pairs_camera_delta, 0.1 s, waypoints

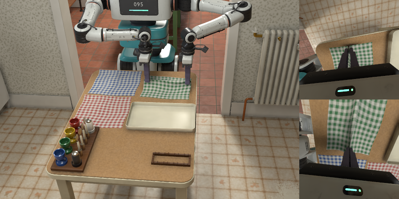R -12 -106 1844, 5 81 58, -16 58 -80, 2. L 197 -95 1813, 5 81 58, -16 58 -80, 9. Base. Camera 1017, -5 -82 -58

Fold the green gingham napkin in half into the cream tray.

R: position x=-1 y=-24 z=-16 rotation rx=-0.5 ry=-0.3 rz=-0.3 grip=-2 | L: position x=-2 y=-23 z=-17 rotation rx=+0.0 ry=-0.6 rz=-0.1 grip=-4 | base forward=+0 left=+0 turn_left=+0.0
